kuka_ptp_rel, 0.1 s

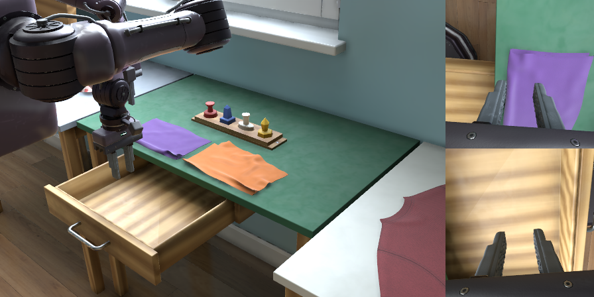R joints 90 9 -112 109 -69 -7 99, 332 11 793, 0 0 -100, -100 0 0, 32. L joints 104 38 -123 90 -66 11 50, 526 235 847, 0 0 -100, 100 0 0, 32. Torso joints 689. Base. Camera -292 -917 1430, 64 60 -47, 67 -74 -4

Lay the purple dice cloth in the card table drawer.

R: PTP_REL {A1 0.27, A2 -0.63, A3 0.26, A4 -4.31, A5 0.03, A6 1.88, A7 -3.38}
